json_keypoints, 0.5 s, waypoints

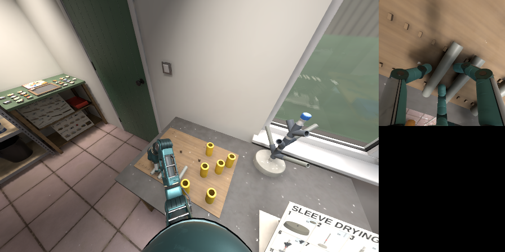R 487 249 28, 0 1 -100, -36 -93 -1, 53, tips 0 -33 153, 31 18 152, -30 18 152. Base. Head 8 43. Camera 112 12 731, 72 10 -68, 14 -99 0
{"arm": {"points": [486.3, 248.2, 147.6, 499.9, 282.7, 27.9, 473.9, 214.9, 27.4], "thumb": [0.0, -33.1, 152.6], "index": [30.8, 17.8, 152.4], "middle": [-30.4, 17.6, 152.3]}, "base": [0.0, 0.0, 0.000], "head": [0.140, 0.752]}

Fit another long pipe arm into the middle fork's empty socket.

{"arm": {"points": [486.3, 248.2, 147.4, 493.8, 266.9, 27.6, 480.0, 230.9, 27.3], "thumb": [0.0, -15.0, 152.8], "index": [22.4, 13.0, 152.4], "middle": [-22.1, 12.8, 152.4]}, "head": [0.142, 0.753]}
